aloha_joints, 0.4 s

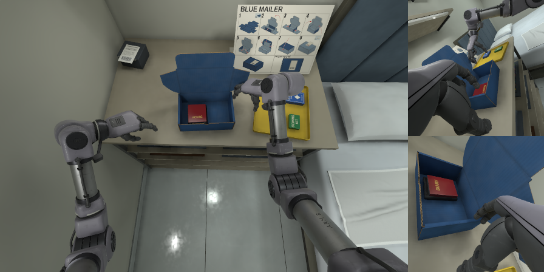R joints 28 7 89 30 -87 -35, 596 -246 919, 0 0 -100, 77 64 0, 89, tips 15 -5 124, 25 98 125, 5 99 125, -11 40 66, -27 38 59. L joints 15 15 113 66 -92 -45, 491 166 974, 11 -32 -94, -32 89 -34, 40, tips 15 -9 124, 24 -84 126, 5 -43 74, -11 -40 66, -27 -38 59. Torso joints 489. Base. Head -9 69. Camera 215 -8 1576, 36 -5 -93, -15 -99 0
[0.258, 0.260, 1.972, 1.161, -1.598, -0.794, 0.42, 0.015, -0.009, 0.124, 0.024, -0.084, 0.126, 0.005, -0.043, 0.074, -0.011, -0.040, 0.066, -0.027, -0.038, 0.059, 0.484, 0.116, 1.557, 0.515, -1.523, -0.612, 0.93, 0.015, -0.005, 0.124, 0.025, 0.098, 0.125, 0.005, 0.099, 0.125, -0.011, 0.040, 0.066, -0.027, 0.038, 0.059, 0.489, 0.000, 0.000, 0.000, -0.150, 1.200]

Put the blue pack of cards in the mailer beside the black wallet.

[0.259, 0.260, 1.972, 1.160, -1.599, -0.794, 0.42, 0.015, -0.008, 0.124, 0.024, -0.084, 0.126, 0.005, -0.043, 0.074, -0.012, -0.040, 0.066, -0.027, -0.038, 0.059, 0.445, 0.267, 1.533, 0.511, -1.381, -0.377, 0.93, 0.015, -0.005, 0.124, 0.025, 0.098, 0.125, 0.005, 0.100, 0.125, -0.011, 0.040, 0.066, -0.027, 0.038, 0.059, 0.489, 0.000, 0.000, 0.000, -0.149, 1.200]
